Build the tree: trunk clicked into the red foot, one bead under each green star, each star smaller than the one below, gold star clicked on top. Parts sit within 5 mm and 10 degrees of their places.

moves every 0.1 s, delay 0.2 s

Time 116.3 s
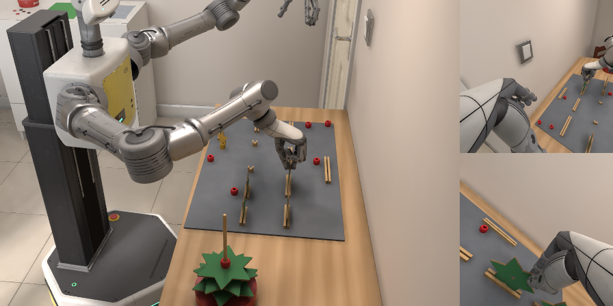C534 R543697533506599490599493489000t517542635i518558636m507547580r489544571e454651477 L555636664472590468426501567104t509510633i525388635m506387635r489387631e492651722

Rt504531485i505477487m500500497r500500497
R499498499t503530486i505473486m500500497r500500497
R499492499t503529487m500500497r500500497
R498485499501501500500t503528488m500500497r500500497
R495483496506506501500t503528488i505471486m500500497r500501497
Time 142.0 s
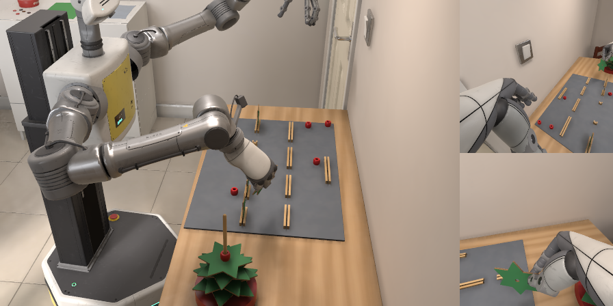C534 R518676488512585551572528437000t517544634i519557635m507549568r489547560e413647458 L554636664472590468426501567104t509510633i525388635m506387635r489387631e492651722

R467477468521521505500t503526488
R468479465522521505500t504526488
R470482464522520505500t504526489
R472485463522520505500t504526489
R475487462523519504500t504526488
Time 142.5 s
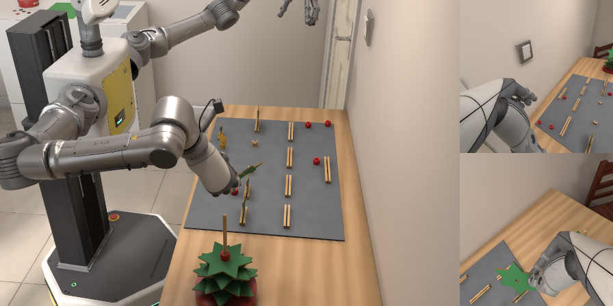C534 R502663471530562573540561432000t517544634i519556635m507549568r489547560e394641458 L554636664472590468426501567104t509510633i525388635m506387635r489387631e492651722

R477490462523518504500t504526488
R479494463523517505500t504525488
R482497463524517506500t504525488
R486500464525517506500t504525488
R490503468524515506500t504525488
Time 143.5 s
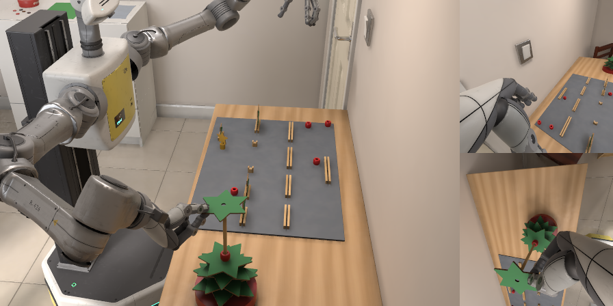C534 R488658436568510573496599490000t518544633i519557635m507549568r489547560e387642458 L555636663472590468426500567104t509510633i525388635m506387635r489387631e492651722

R500500502500500500500t504526488
hold
hold
hold
hold
R499499502
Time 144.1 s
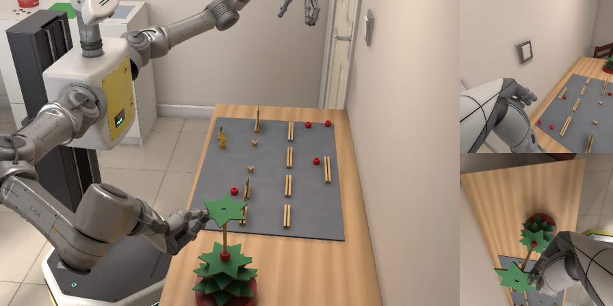C534 R488660436570508571494600495000t518544634i519557635m507549568r489547560e387643457 L554636663472590468426500567104t509510633i525388635m506387635r489387631e492651722

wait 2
R500499503
R500499504
R500500504
R499502503
R499505501
R499508501
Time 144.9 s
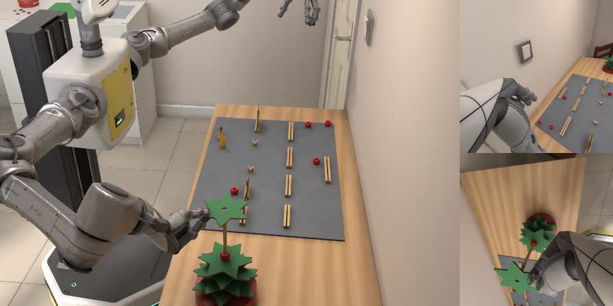C534 R488661437570508571494600495000t518544634i519557635m507549568r489547560e387642457 L554636663472590468426500567104t509510633i525388635m506387635r489387631e492651722

R499509501
R499507501
R499503502
hold
hold
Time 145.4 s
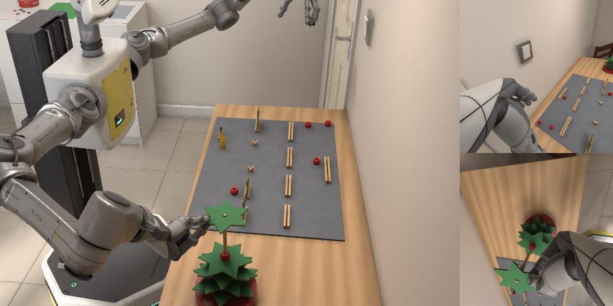C534 R488665436570508571494600495000t518544634i519557635m507549568r489547560e386643457 L554636663472590468426500567104t509510633i525388635m506387635r489387631e492651722

hold
R499512501
R499526501
R499535501
R499537501
R499533501
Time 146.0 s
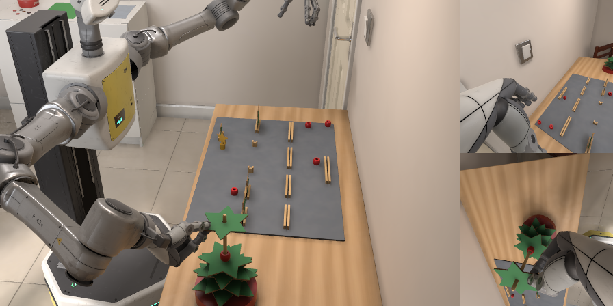C534 R488671437570508571494600495000t518544634i519557635m507549568r489547560e385644457 L554636664472590468426501567104t509510633i525388635m506387635r489387631e492651722

R499526502
R498518501
R498512501t504519492i503480491
R499506501t501507498i501493498
R499502502t500499500i500501500
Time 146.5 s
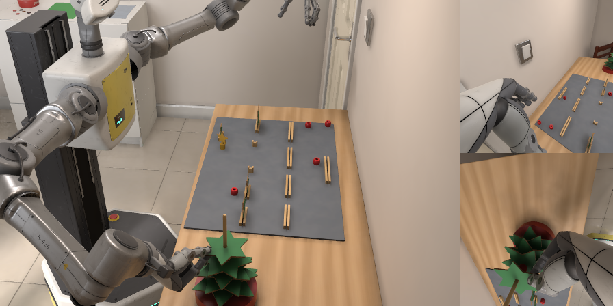C534 R488687437570508571494600495000t518544634i519557635m507549568r489547560e385647457 L555636663472590468426500567104t509510633i525388635m506387635r489387631e492651722

hold
Ri500500499
Rt500500499i500500499
Rt500498500i500502500
Rt499495500i499506500m500499503r500498503
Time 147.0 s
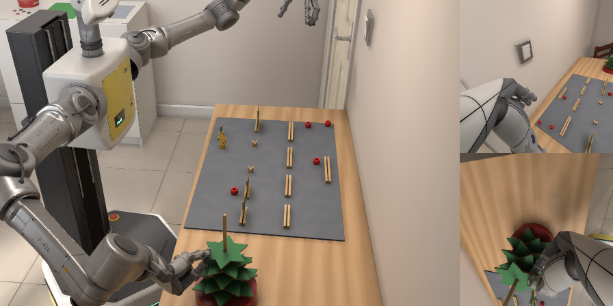C534 R488690437570508571494600495000t517542634i518559636m507549568r489547560e385647456 L554636663472590468426500567104t509510633i525388635m506387635r489387631e492651722

Rt499494500i499506500m500499505r500497507
Rt500496500i499504500m500499508r500497507
Rm500500505r500499506
Rt500500501m500501504r500500504
R498499500t499497500i499503500m500500502r500500503
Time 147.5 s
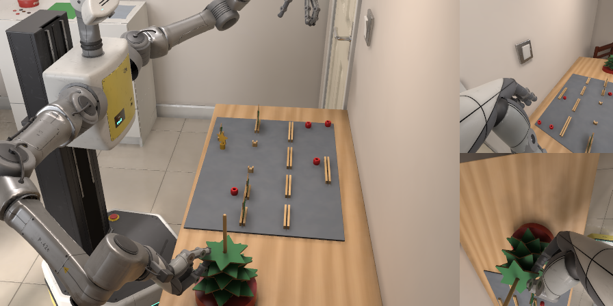C534 R488689437570508571494600495003t516537634i518564635m507548572r489544565e385647456 L554636663472590468426500567104t509510633i525388635m506387635r489387631e492651722

R493498497t499494500i499506500m500500502
R487497494t499492500i499508500m500500502r500500501
R481496497497498501500m500500502
R478495503493496503500
R480497516488492506500m500499501
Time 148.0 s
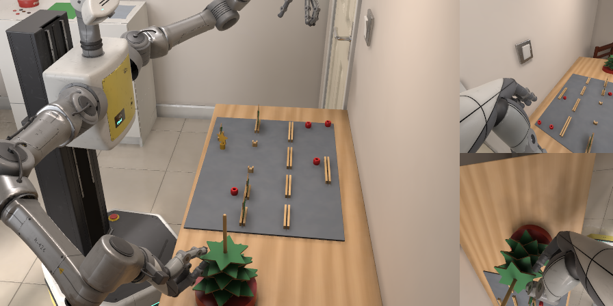C534 R486689435570508571494600495013t515531634i517570635m507548578r489544571e384646457 L555636663472590468426500567104t509510633i525388635m506387635r489387631e492651722

R485501529483488508500m500499501
R492504540480485508500
R496506546480484507500
R500507551480483505500
R504508554480482503500
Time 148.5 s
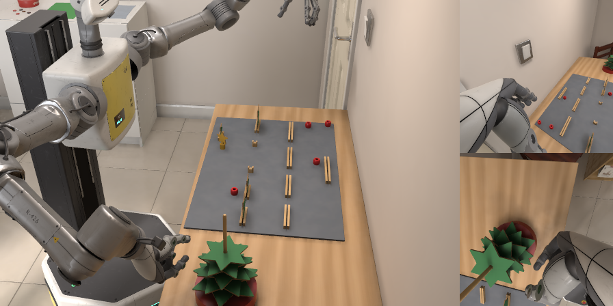C534 R477691446555533577488594469017t515527634i516574635m507547580r489544571e377636461 L554636664472590468426500567104t509510633i525388635m506387635r489387631e492651722

R508509557481482501500
R511510558482482499500
R513510558482482497500
R515510556483483495500
R517509556483484493500
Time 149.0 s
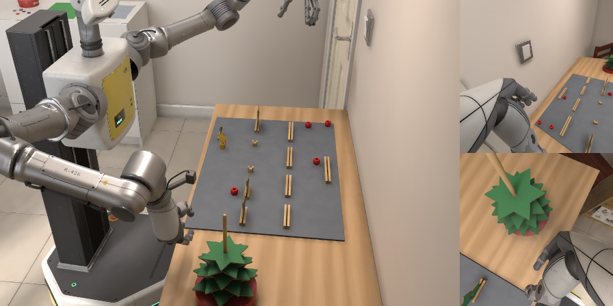C534 R478697475529562572501576435017t515527634i516574635m507547580r489544571e376633462 L554636664472590468426500567104t509510633i525388635m506387635r489387631e492651722

R518510556483484491500e533523489
R519510555482485489500
R520510553482486488500
R520509549482487486500
R519509544482488484500
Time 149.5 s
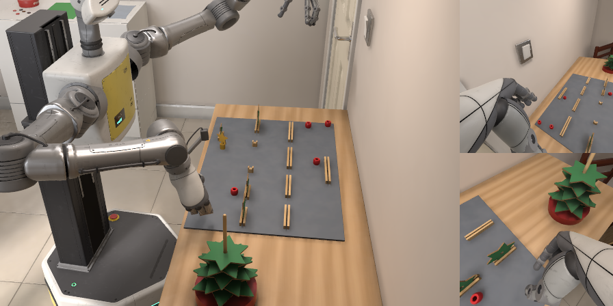C534 R487704504520580556533548419017t515527634i516574635m507547580r489544571e391644457 L555636664472591468426500567104t509510633i525388635m506387635r489387631e492651722

R516507536483490484500
R512506528486492486500
R508506518489495489500
R504504509493497492500
R501502503497499496500
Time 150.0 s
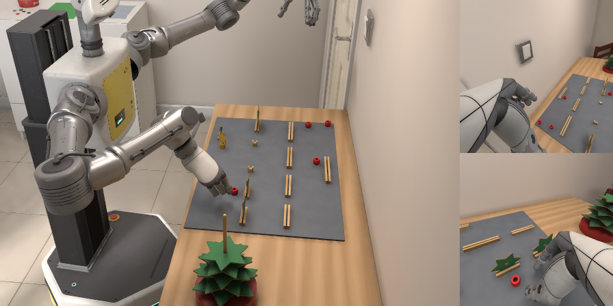C534 R497709525534587535558510419017t515527634i516574635m507547580r489544571e415657457 L555636664472590468426500567104t509510633i525388635m506387635r489387631e492651722

R499501501499500499500
hold
hold
hold
hold
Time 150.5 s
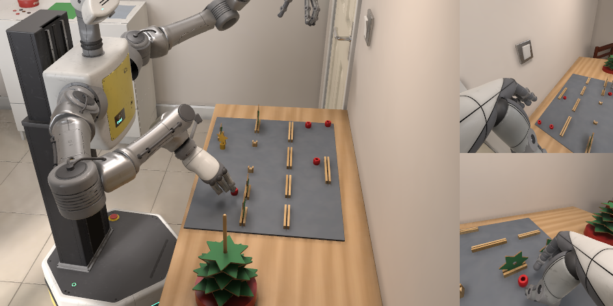C534 R498710528540587530561500420017t515527634i516574635m507547580r489544571e420660458 L555636664472590468426501567104t509510633i525388635m506387635r489387631e492651722

R499500499
R499500498
hold
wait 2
R503505502
R507510505
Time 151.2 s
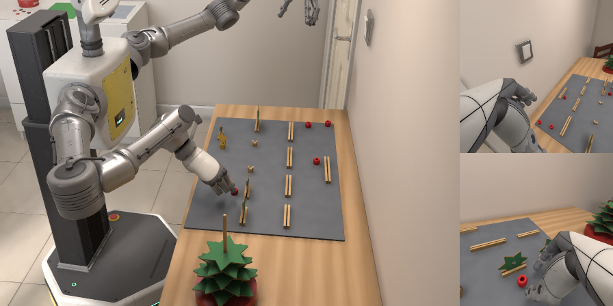C534 R498711527540587530560500420017t515527634i516574635m507547580r489544571e419660458 L555636664472590468426501567104t509510633i525388635m506387635r489387631e492651722

R509512507
R509511507
R506508505
R502505503t500502500i500499500
R500502501t501505500i500496500
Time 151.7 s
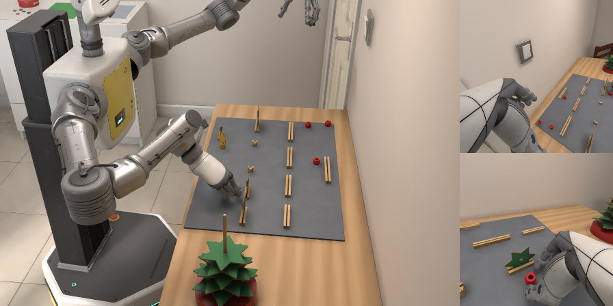C534 R503716530540587531561500420017t515527634i516574635m507547580r489544571e425665460 L555636664472590468426500567104t509510633i525388635m506387635r489387631e492651722

R500500501t501508500i500492500
Rt501504500
Rt500504499i500496499m500500499
Rt500508498i501493498m500500497r500500497
Rt501509498m500500496
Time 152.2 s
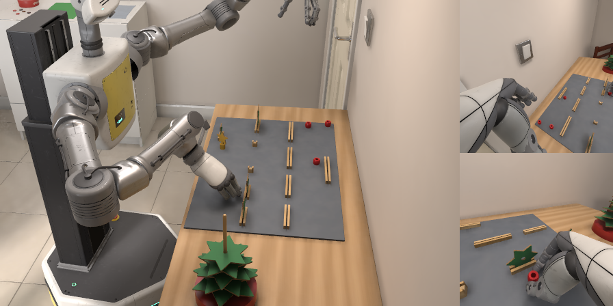C534 R503717531540587530560500420008t516533634i516568636m507547580r489544571e426667460 L555636664472590468426501567104t509510633i525388635m506387635r489387631e492651722

Rt500509498i501493498r500500497
Rt500508498m500500497r500500497
R499498500t500508498i501492498m500500497r500500497
R499491499501500502500t500508498m500500497r500500497
R499482496502500504500t500508498m500500497r500501497
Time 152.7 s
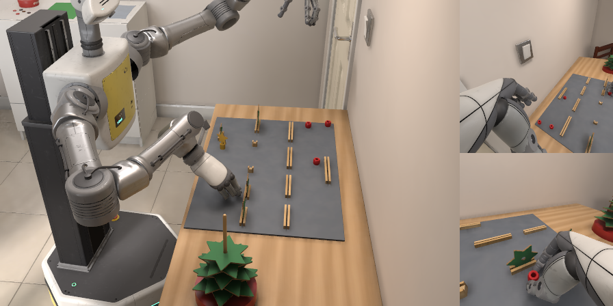C534 R503717531540587530560500420007t516534634i517567635m507547575r489544566e426667460 L555636664472590468426501567104t509510633i525388635m506387635r489387631e492651722

R497473488504501508500
R494467478506502512500t500508498m500500497r500501497
R493461470507503513500
R492458464506504512500t500508498m500500497r500501498
R491456458505504510500
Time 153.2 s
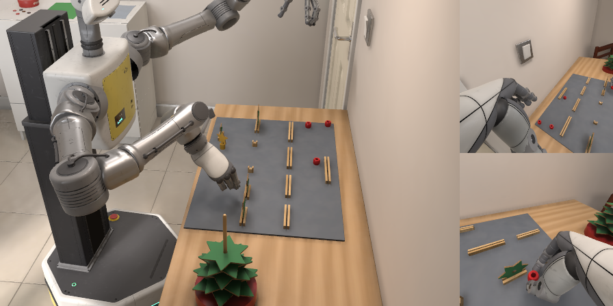C534 R502705524528589535558514419007t516534634i517567635m507547571r489545562e421658459 L555636664472590468426501567104t509510633i525388635m506387635r489387631e492651722

R491456453503504508500t500508498m500501498r500501499
R492457450501504506500
R493460450500505504500
R493462448499506501500t500508498
R494464447497506499500t500508498
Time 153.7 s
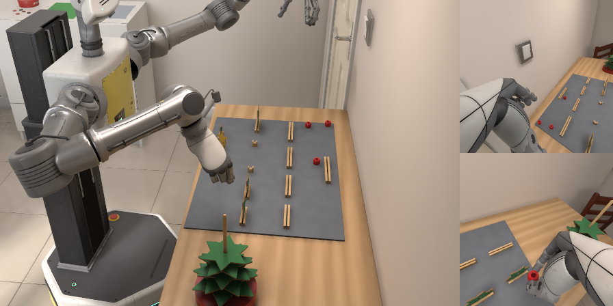C534 R498682500517590539548527416007t516534634i517567635m507548568r489546560e404645457 L554636664472590468426501567104t509510633i525388635m506387635r489387631e492651722

R494466446496507498500t500508498
R495468445495507496500t500508498
R496471444493508493500t500508498
R498474444492509490500t500508498
R499479446492509489500t500508498
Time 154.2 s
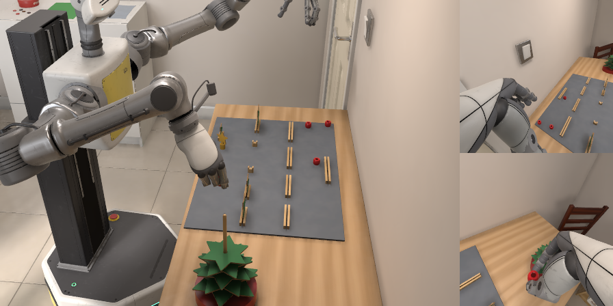C534 R496663470525591532538521410007t516534634i517567635m507548568r489546560e393638458 L555636664472590468426501567104t509510633i525388635m506387635r489387631e492651722

R500484451491509488500t500508498
R501491461492508489500t500508498
R501496471494505491500t500508498
R501503484497503495500t500508498
R500508493t500508498
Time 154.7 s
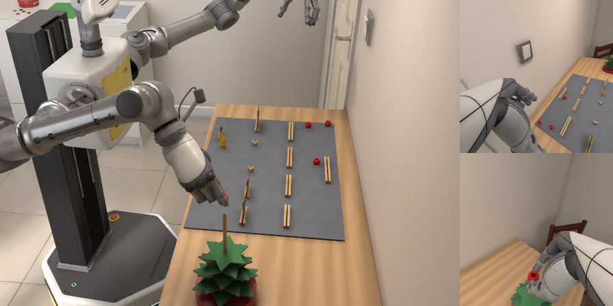C534 R497654444545588515527503404007t516534634i517567635m507548568r489546560e384635460 L554636664472590468426501567104t509510633i525388635m506387635r489387631e492651722

R500507499t500508498
Rt500508498
Rt500508498
Rt500508498
Rt500508498
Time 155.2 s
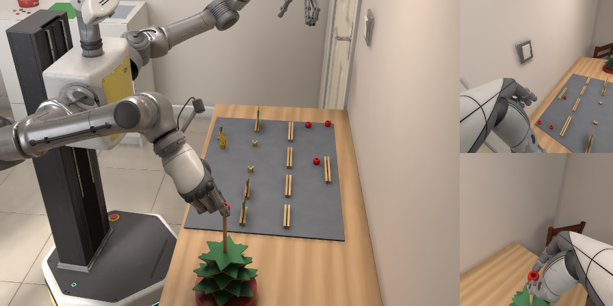C534 R498657440548587513525500403007t516534634i517567635m507548568r489546560e381634460 L555636664472590468426500567104t509510633i525388635m506387635r489387631e492651722

Rt500508498
Rt500508498
R500498501t500508498
Rt500508498
Rt500508498
Rt500508498
Rt500508498
R498499502t500508498
R498500503t500508498
R498500502t500508498
R498501501t500508498
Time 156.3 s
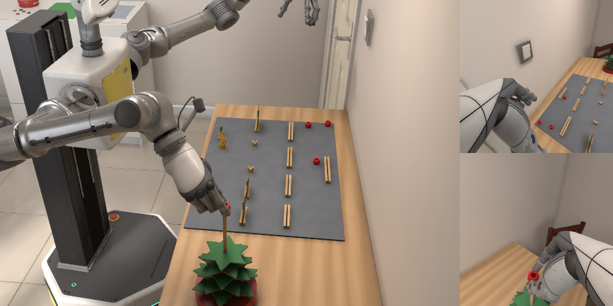C534 R498657441548587513525500403007t516534634i517567635m507548568r489546560e382634460 L555636664472590468426500567104t509510633i525388635m506387635r489387631e492651722

R498503501t500508498
R499505501t500508498
R499506501t500508498
R499507500t500508498
R499511500t500508498
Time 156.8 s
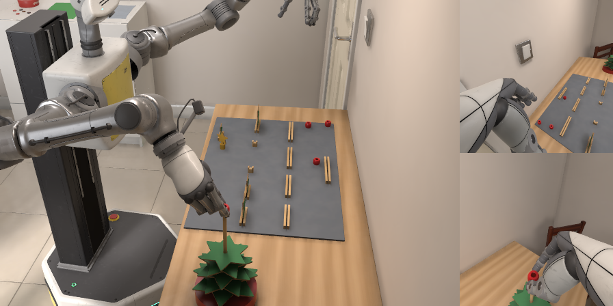C534 R498659441548587513525500403007t516534634i517567635m507548568r489546560e381634461 L554636664472590468426501567104t509510633i525388635m506387635r489387631e492651722

R499518501t500508498
R499526501t500508498
R499534501t500508498
R499536501t500508498
R498531501t500508498
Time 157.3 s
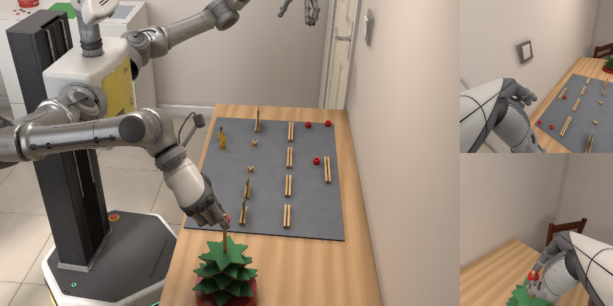C534 R498668441548587513525500403007t516534634i517567635m507548568r489546560e380634461 L554636664472590468426501567104t509510633i525388635m506387635r489387631e492651722

R498523501t500508498
R499516501t500508498
R499511501t500508498
R499505501t500508498
R499501501t500504499i501496499
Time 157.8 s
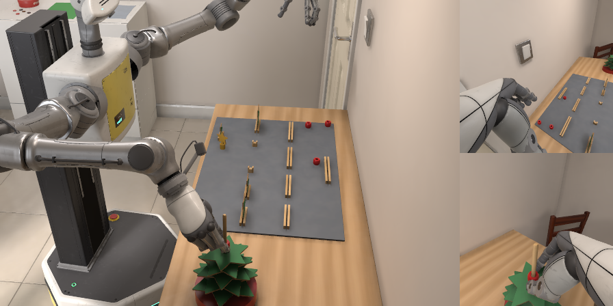C534 R498683441548587513525500403007t516534634i517567635m507548568r489546560e379634461 L554636664472590468426501567104t509510633i525388635m506387635r489387631e492651722

R499500501t500499500i500499500
Ri500501500
Rt500499500
Rt500499500i500501500
Rt500499500i500501500
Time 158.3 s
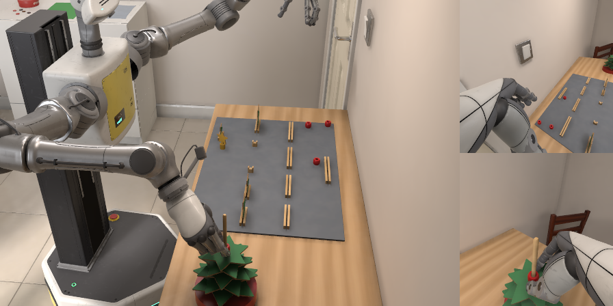C534 R498685441548587513525500403009t516533634i517569636m507548568r489546560e379635460 L554636664472590468426501567104t509510633i525388635m506387635r489387631e492651722

Rt500496500i500504500
hold
Ri500502500m500499504r500499503
R496497500m500498507r500499506
R491492499m500498508r500499507
R485486499t501504500i500496500m499500509r500498508
R480481502t501505500i500494500
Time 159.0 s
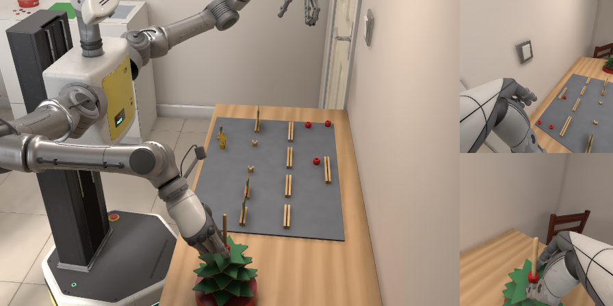C534 R497685441548587513525500403014t515529634i517573636m507547571r489545563e379634461 L555636664472590468426500567104t509510633i525388635m506387635r489387631e492651722

R482482511497496501500e484491507
R489487524493491503500t500503499i500495499m500501500
R498493536490486505500t500499500i500499500m500501500
R503499543489483507500t499500500i500498500
R508502550488482508500t500504499i501494498m500500499r500500499
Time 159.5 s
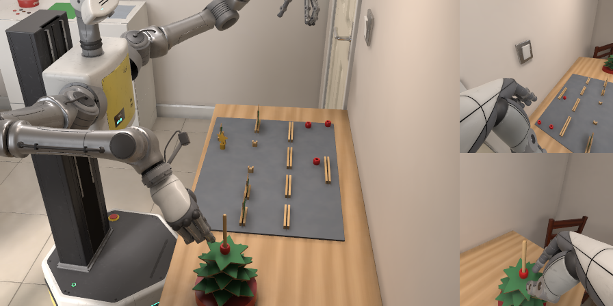C534 R490677445546588511531496405006t516534634i517567635m507547580r489543571e371629464 L554635664472590468426501567104t509510633i525388635m506387635r489387631e492651722

R512504556488481509500t500501501i500501500m500499500r500500501
R514506560490481509500t500500501r500500501
R514507562492481508500i499504501m500500501
R514506562494482507500
R515506561496484506500
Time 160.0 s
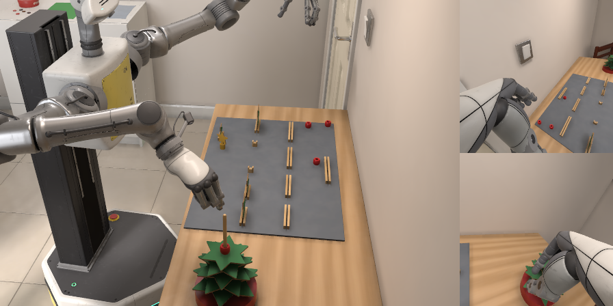C534 R493679472530595504562483423005t516535634i517565635m507547580r489543572e379633461 L554636664472590468426500567104t509510633i525388635m506387635r489387631e492651722

R515507561497486506500
R515507561498487506500
R515507561499487505500e563516506
R514507561500488504500e562514511
R514506561501489503500
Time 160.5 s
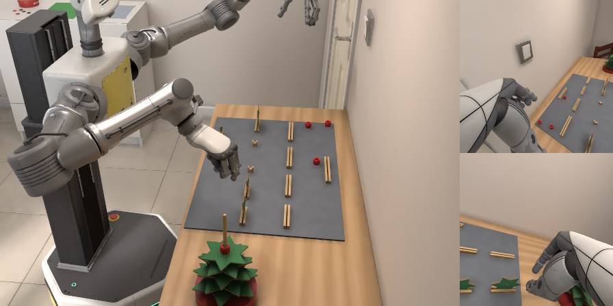C534 R500684506518598502583486446006t516535635i517566635m507547580r489543572e407645458 L555636664472591468426500567104t509510633i525388635m506387635r489387631e492651722

R514506561502489503500
R514506560503490502500
R513506560504491501500
R513505560505492501500
R513505560505492500500
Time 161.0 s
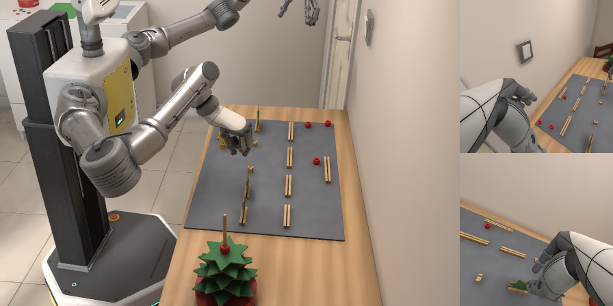C534 R508688539511599506593492464006t516535635i517566635m507547580r489543572e440652468 L555636664472590468426500567104t509510633i525388635m506387635r489387631e492651722

R513505559505492499500
R512505560506493498500
R512504559507494498500
R511504559507494498500
R511504559507495497500
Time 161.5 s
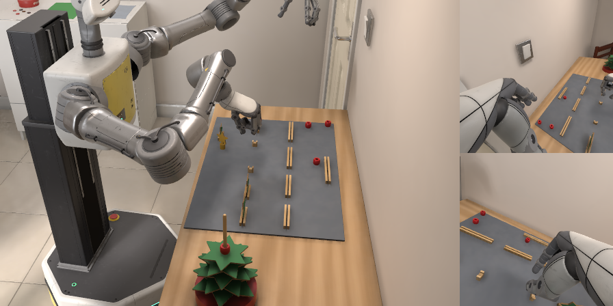C534 R515691572509598516597495477006t516535635i517566635m507547580r489543572e465657487 L555636664472590468426500567104t509510633i525388635m506387635r489387631e492651722

R511503560507496497500
R511504557505497497500
R510503553503498498500e523508546
R507503542
R505503527502500498500
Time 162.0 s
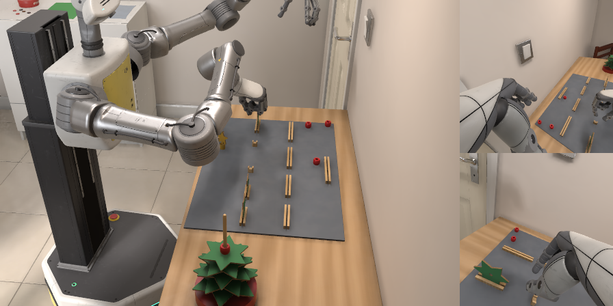C534 R521693606510596527599494485006t516535635i517566635m507547580r489543572e481660510 L555636664472590468426501567104t509510633i525388635m506387635r489387631e492651722

R502502514
hold
hold
hold
hold
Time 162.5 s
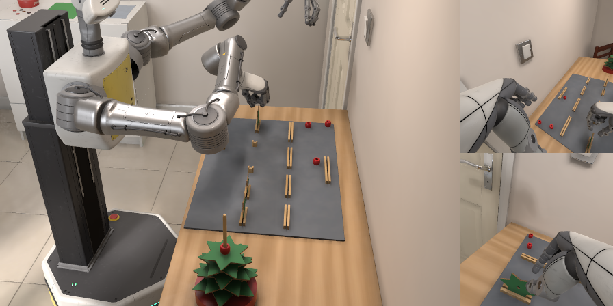C534 R523695620511595529599493486006t516535635i517566635m507547580r489543572e486662523 L555636664472590468426501567104t509510633i525388635m506387635r489387631e492651722

hold
hold
R499499498
hold
R499499498
hold
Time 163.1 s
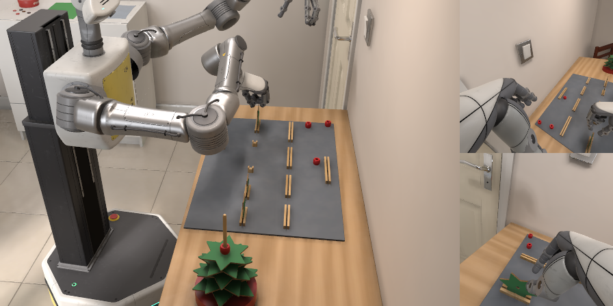C534 R523695620511595529599493486006t516535635i517566635m507547580r489543572e485662522 L555636664472590468426501567104t509510633i525388635m506387635r489387631e492651722

hold
R499505500
R500512501
R500515501
R500514501500500500500t501504500i500499500
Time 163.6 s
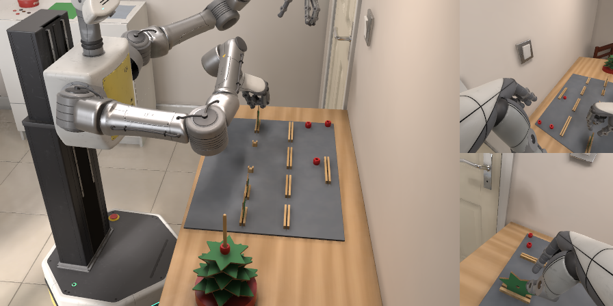C534 R523697620511595529599493486006t516535635i517566635m507547580r489543572e485663522 L555636664472590468426501567104t509510633i525388635m506387635r489387631e492651722

R499510501t501507500i500496500
R499505501
R499502500t501506500i501495500
Rt501505500i501495500
R499500499t501505500i501495500
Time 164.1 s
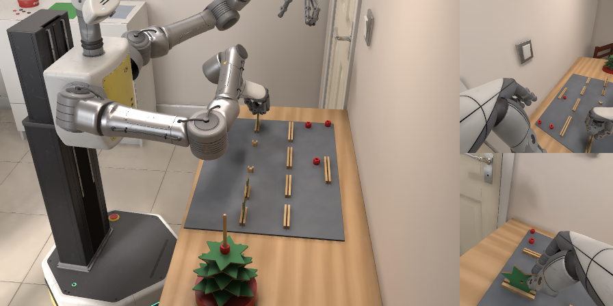C534 R524702621511595529599493486000t517541635i517563635m507547580r489543572e485666523 L555636664472590468426501567104t509510633i525388635m506387635r489387631e492651722

Rt500501499
Rt501511496i501490496m500500498r500500498
Rt502521491i503480491m500500496r500500497
Rt503530486i505474486r500500497
Rt503529487m500500497r500500497
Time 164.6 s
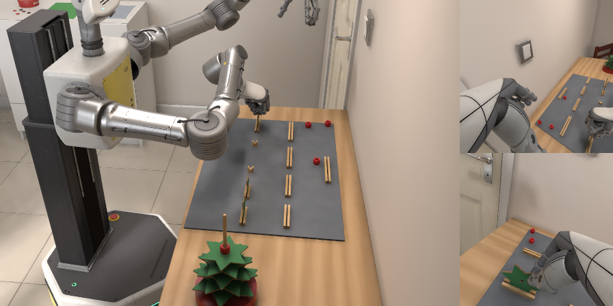C534 R524703620511595529599493486000t517544635i518559635m507547579r489543571e485666523 L555636664472590468426501567104t509510633i525388635m506387635r489387631e492651722

R499497499t503528487m500500497r500500497
R499491499t503527487m500500497r500500497
R499485498t503527487i505474487m500500497r500500497
R498482493503502501500t503527487m500500497r500501497
R496481485507505502500t503527487m500500497r500501497e495503484
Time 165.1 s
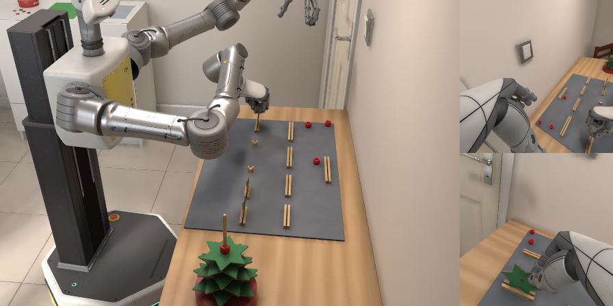C534 R524701620511595529599493486000t518546634i518559635m507547574r489543566e485665523 L555636664472590468426501567104t509510633i525388635m506387635r489387631e492651722

R494481470513510504500t503527487m500500497r500501497
R492481458517514505500t503527487m500500497
R491481448519516506500t503527487m500501497r500501498
R489482444520517506500t503527487
R488483442519518506500t503527487r500502499e465517450
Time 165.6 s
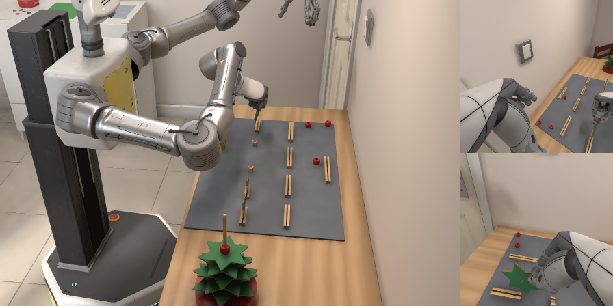C534 R522690607511588546595504469000t518546634i518558635m507548569r489545561e481666510 L555636664472590468426501567104t509510633i525388635m506387635r489387631e492651722

R487484441518518507500t502527487
R487485441518517506500t502527487
R487486441517517506500t502527487
R486486440516517506500t502527487
R486486440516517505500t502527488
